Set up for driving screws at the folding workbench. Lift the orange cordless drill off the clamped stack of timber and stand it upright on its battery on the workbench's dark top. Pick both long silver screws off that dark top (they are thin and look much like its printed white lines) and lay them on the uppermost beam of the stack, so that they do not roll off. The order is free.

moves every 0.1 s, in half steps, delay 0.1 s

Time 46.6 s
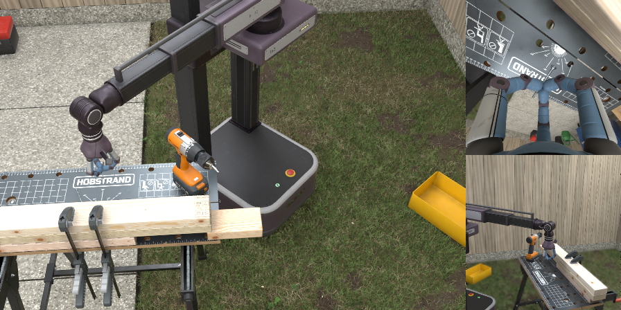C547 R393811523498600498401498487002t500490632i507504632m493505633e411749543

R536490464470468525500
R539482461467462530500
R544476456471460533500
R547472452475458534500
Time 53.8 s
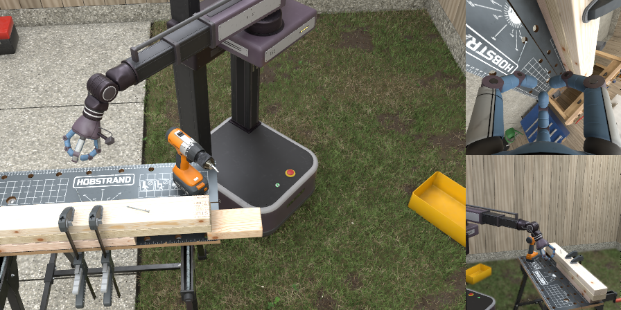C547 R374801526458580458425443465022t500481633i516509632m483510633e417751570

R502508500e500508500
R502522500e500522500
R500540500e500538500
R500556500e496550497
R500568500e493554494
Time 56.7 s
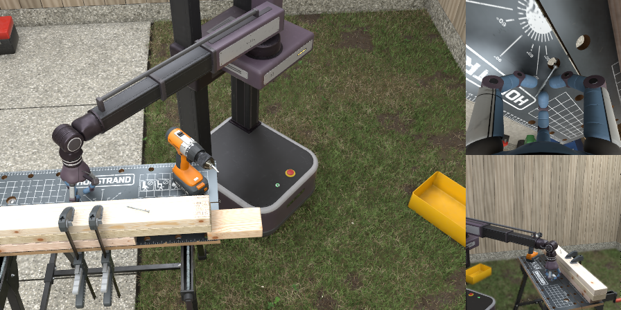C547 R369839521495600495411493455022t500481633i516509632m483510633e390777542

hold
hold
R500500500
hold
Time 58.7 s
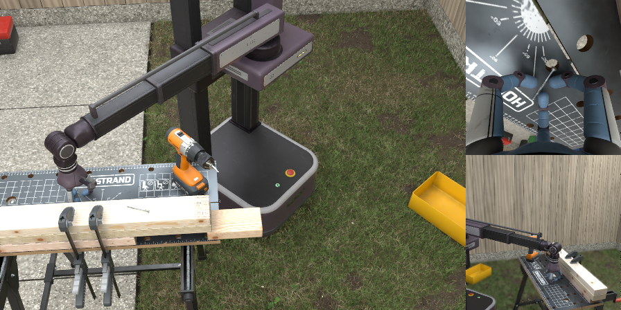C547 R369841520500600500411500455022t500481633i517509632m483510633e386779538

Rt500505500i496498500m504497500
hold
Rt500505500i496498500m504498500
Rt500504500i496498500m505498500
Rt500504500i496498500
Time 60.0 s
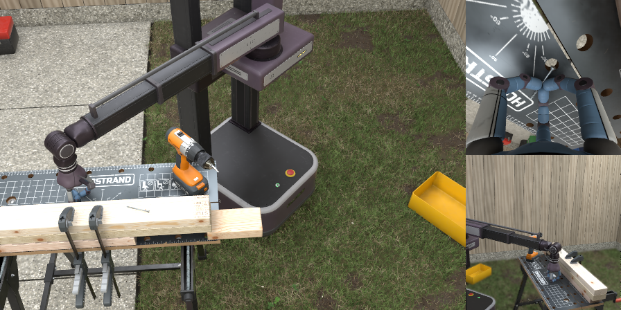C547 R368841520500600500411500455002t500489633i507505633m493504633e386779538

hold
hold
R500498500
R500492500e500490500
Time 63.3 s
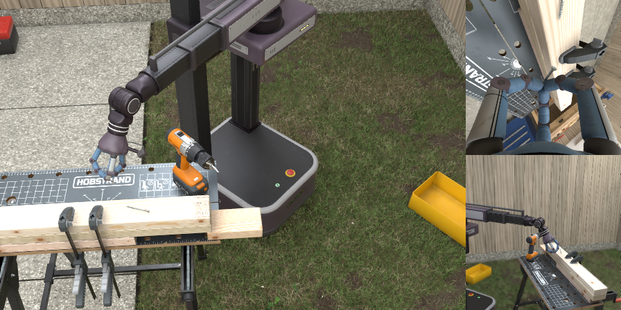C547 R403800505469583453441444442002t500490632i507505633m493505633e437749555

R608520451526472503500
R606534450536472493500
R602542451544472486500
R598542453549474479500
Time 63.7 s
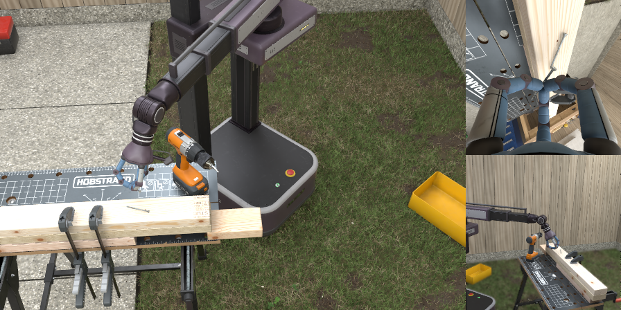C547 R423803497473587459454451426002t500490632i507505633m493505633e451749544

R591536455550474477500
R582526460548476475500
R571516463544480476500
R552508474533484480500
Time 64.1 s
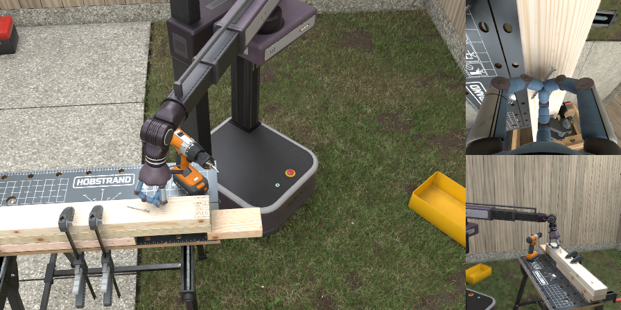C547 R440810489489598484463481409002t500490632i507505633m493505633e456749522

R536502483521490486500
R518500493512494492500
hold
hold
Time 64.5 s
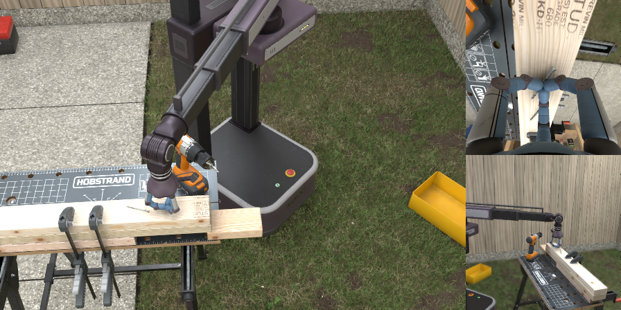C547 R448811486499600499469499405002t500490632i507505633m493505633e457749510

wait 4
R500498498
hold
hold
R500500500
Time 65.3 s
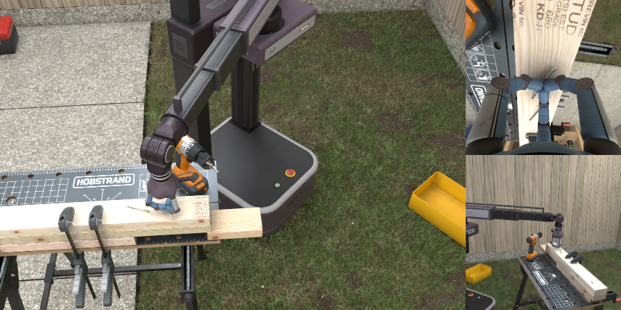C547 R448811486500600500470500405002t500490632i507505633m493505633e457749509

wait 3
R500502500
R500504500
R500506500
R500506500
R500508500
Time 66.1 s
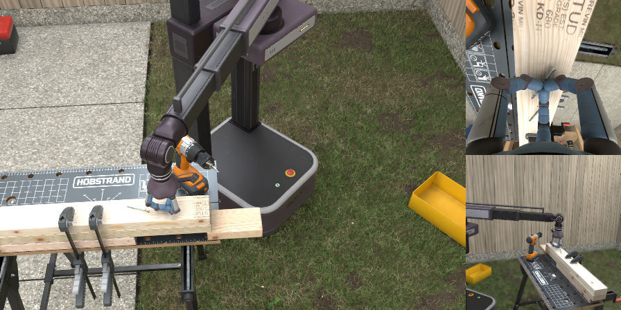C547 R448811486500600500470500405002t500490632i507505633m493505633e457750509

R500510500
R500512500
R500512500
R500498498e500498500
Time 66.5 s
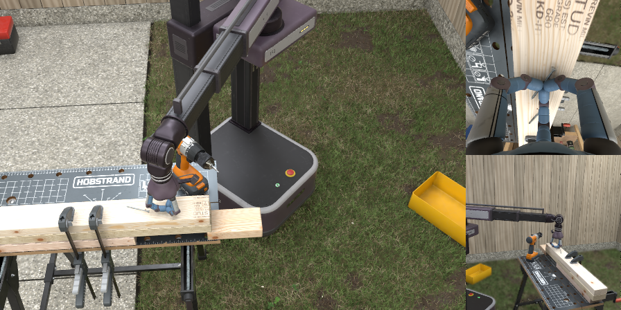C547 R448813486500600500469500405002t500490632i506505632m493505632e457751509

hold
hold
hold
hold
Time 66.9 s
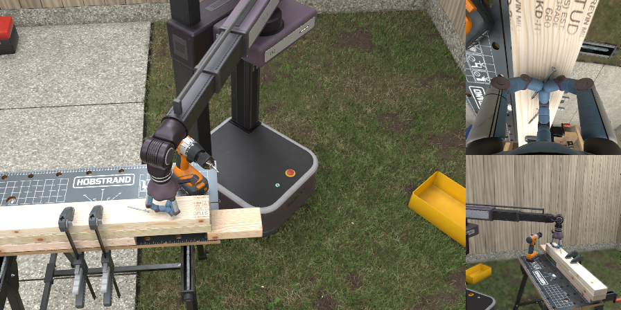C547 R448812486500600500469500405001t500490632i506505632m494505632e457751509

R500500500t500503498i498497497m503497497
Rt500499499i502499498m499499498
Rt500493500i508502500m493503500
Rt500491501i510504501m490504500
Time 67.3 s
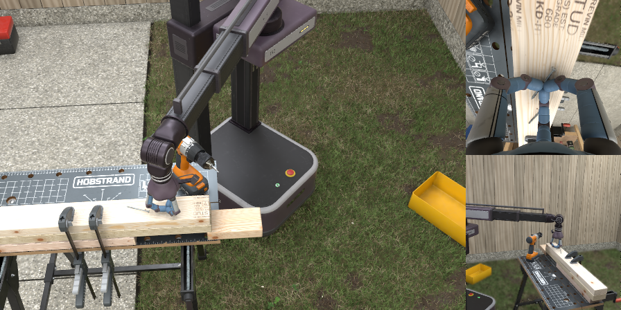C547 R448812486500600500470500405002t500490632i506506632m493505632e457751509

Rt500491501i509505501m490505501
Rt500496501i505503501m494503501
Rt500499500
hold
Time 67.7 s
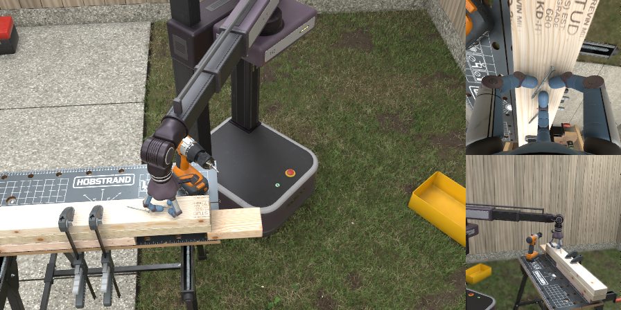C547 R448812486500600500470500405022t500481633i516509632m484510632e457751509

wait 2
R500498500
R500488500e500488500
R500472500e500474500
R500456500e500458500
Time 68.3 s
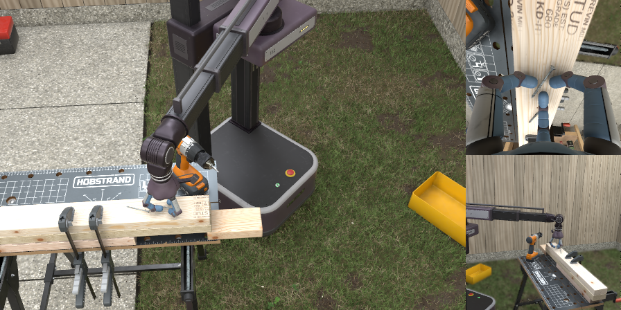C547 R448811486500600500470500405022t500481633i516510633m483510633e457750509

R500440500e500450500
R500432500e500446500
R500432500e500446500
R500434500e500446500
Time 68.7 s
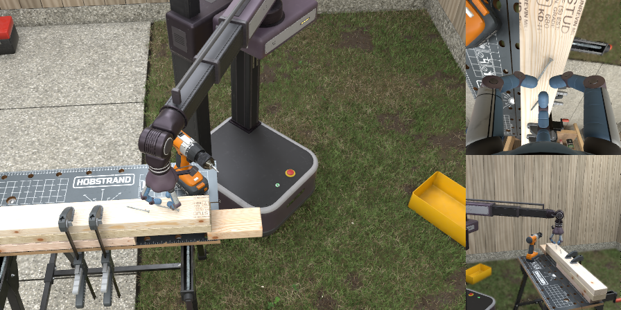C547 R448802486500600500470500405022t500481633i516510633m483510633e457742509

R500432500e500446500
R500434500e500446500
R500434500e500446500
R500440500e500446500
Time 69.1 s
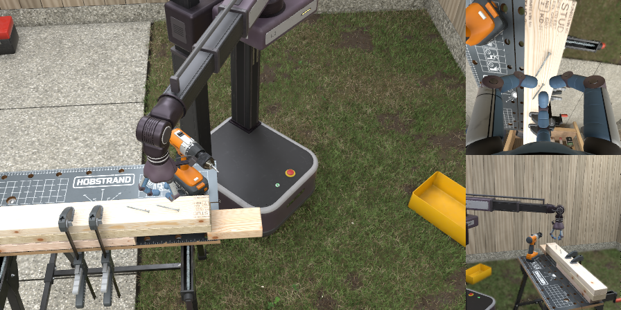C547 R448792486500600500470500405022t500481633i516510633m483510633e457732509

R500452500e500452500
hold
hold
hold
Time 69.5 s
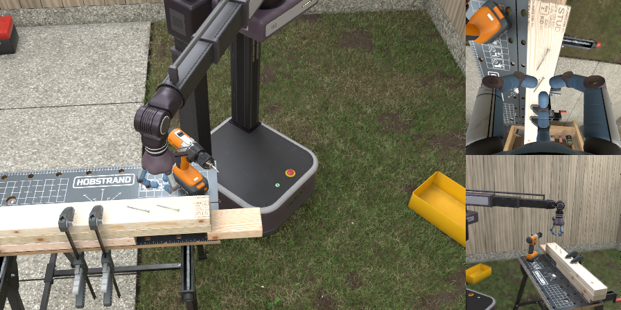C547 R448785486500600500470500405022t500481633i516510633m483510633e457723509

hold
hold
hold
hold
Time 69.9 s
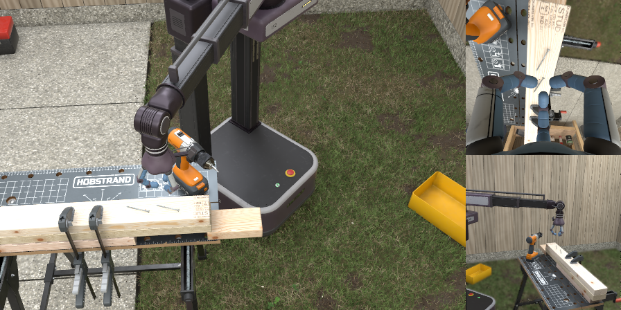C547 R448785486500600500469500405022t500481633i516510633m483510633e457723509

hold
hold
hold
hold
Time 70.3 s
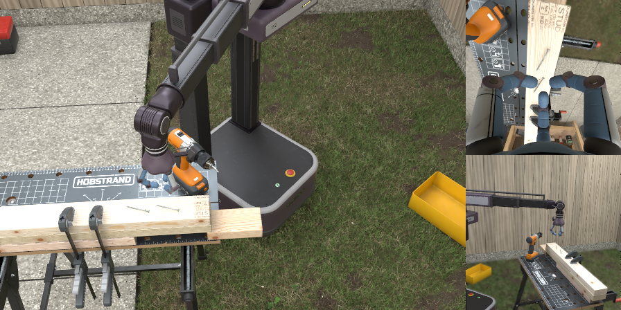C547 R448785486500600500469500405022t500481633i516510633m483510633e457723509

done
